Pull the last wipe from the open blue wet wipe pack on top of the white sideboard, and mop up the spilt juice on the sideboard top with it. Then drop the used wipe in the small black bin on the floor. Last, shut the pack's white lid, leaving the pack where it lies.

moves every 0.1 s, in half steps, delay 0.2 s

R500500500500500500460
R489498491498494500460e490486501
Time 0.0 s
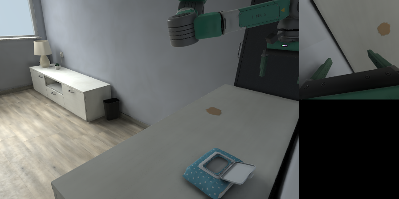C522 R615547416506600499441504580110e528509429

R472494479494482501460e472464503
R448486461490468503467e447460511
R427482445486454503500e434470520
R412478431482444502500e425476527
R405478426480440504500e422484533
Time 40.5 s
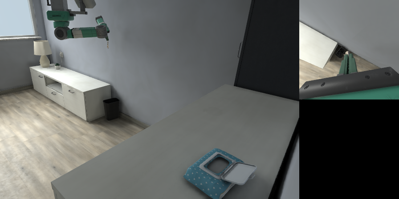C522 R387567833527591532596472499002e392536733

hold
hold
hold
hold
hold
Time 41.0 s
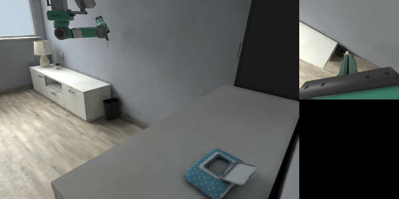C522 R387567833527591532596472499002e392536733

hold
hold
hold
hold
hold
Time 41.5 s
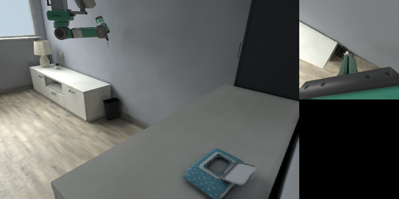C522 R387567833527591532596472499002e392536733

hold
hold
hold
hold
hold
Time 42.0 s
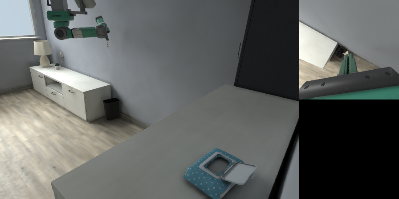C522 R387567833527591532596472499002e392536733

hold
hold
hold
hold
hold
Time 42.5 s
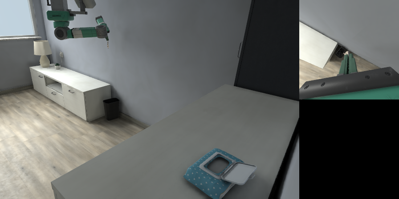C522 R387567833527591532596472499002e392536733

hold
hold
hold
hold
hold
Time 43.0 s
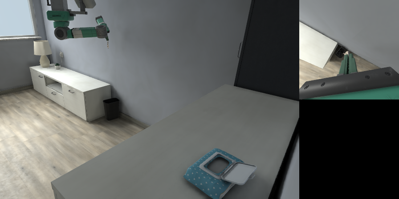C522 R387567833527591532596472499002e392536733

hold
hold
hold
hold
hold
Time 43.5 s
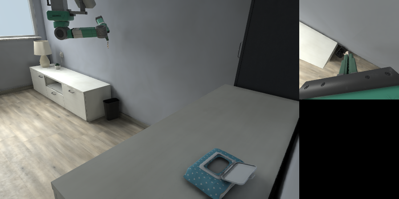C522 R387567833527591532596472499002e392536733

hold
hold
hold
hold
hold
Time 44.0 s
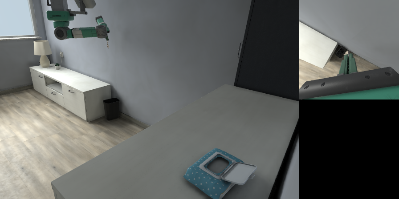C522 R387567833527591532596472499002e392536733

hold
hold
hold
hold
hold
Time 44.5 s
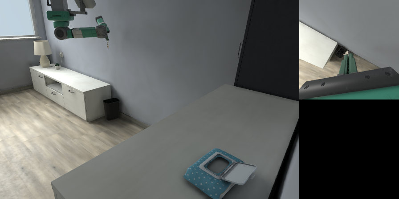C522 R387567833527591532596472499002e392536733

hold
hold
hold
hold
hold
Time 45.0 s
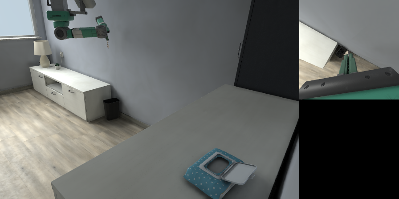C522 R387567833527591532596472499002e392536733

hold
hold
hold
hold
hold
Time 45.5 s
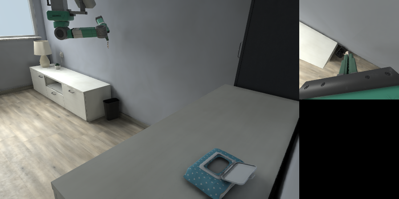C522 R387567833527591532596472499002e392536733

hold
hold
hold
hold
R500504500
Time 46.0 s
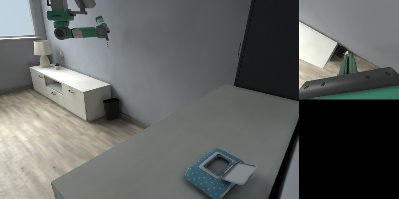C522 R387567833527591532596472499002e392536733

R500520500502504500500
R500542500502506502500
R500572498504510504500
R502594496506514505500
R500608496508518505500e498560482
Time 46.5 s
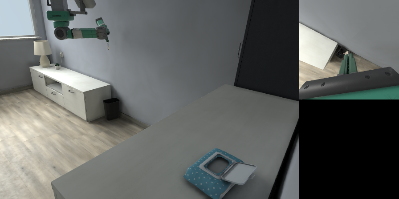C522 R387572833527591532596473496002e392539733

R500614496505520507500e495562485
R500614496505518507500e491570487
R500614496507518507500e487572485
R500616496508518505500
R500614496506518505500
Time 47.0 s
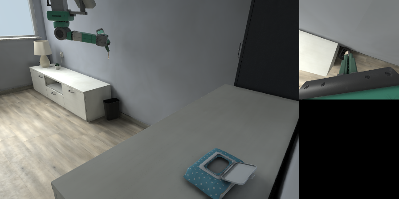C522 R387600832527591532596478480002e391555730

R500614498506518505500
R498616496507520507500e475572490
R501614494507520507500e473566489
R501614494508518505500e469566491
R500616496506518505500e465568493
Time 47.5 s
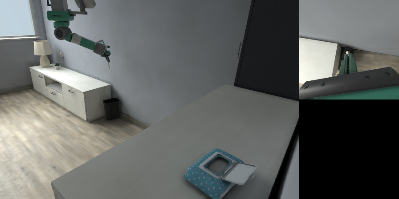C522 R387630831528590533592485463002e386574727

R500614496506518505500e464566497
R502614496507520507500e462564498
R502614496507518507500e460562500
R500614496508518505500e457560504
R500614496506518505500e457556508
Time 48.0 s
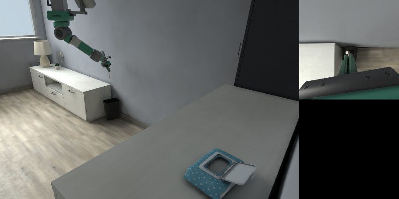C522 R387659830529590533585492448002e378590726

R502614498506516505500e456554514
R502610498506514505500e458548518
R504610498504510502500e460544522
R502608498504508502500e461538530
R504606500502506502500e462534537
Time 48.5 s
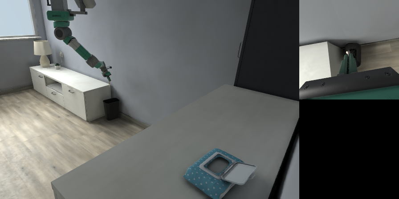C522 R388685830530589534578498437002e367604728

R504604500502506500500e464530545
R504604502e465528553
R502602502e464522563
R504598502
R506588503
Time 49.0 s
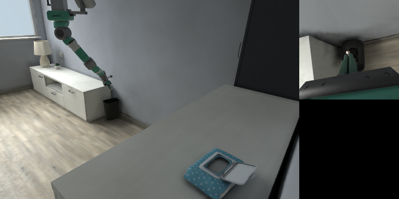C522 R388715830530589534575500433002e357613739

R504568502
R502546502
R504522500
R504508500500500500540
R504500500500500502540
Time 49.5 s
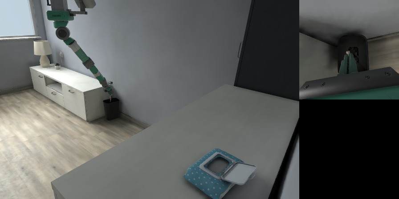C522 R388733830531589534575500433002e348616757

R502498500500500502540
R500498502500500500540
R500500500500500500540
R500500500500500500540
R502500500500500500529
